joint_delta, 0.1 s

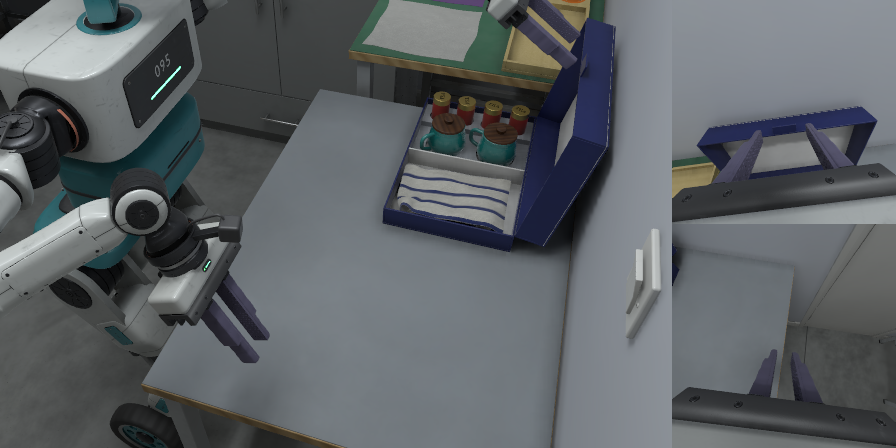R joints 82 80 -61 122 -97 89 41, 451 -360 220, 42 1 -91, 0 -100 -1, 26. L joints 112 38 -105 63 -101 47 33, 782 315 342, 82 0 -57, 0 -100 0, 80. Torso joints 314. Base. Camera 717 -773 945, -23 65 -72, 95 32 -1

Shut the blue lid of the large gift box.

R500500500500500500500500 L469462509425521483458500 B500500500
